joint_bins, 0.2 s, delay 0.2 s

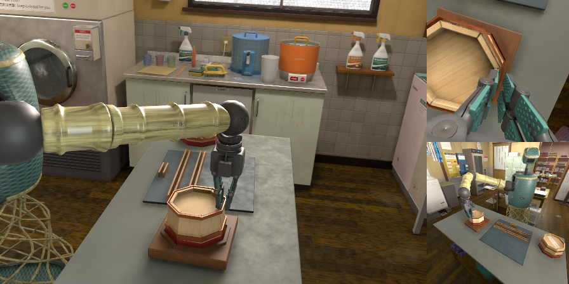R joints 135 65 42 96 -72 -82 -41, 712 -527 151, -1 2 -100, 90 -44 -2, 11. Torso joints 540. Camera 428 -1408 724, 25 88 -40, 97 -25 4

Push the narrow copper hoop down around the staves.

129 128 128 128 128 127 128 30 128
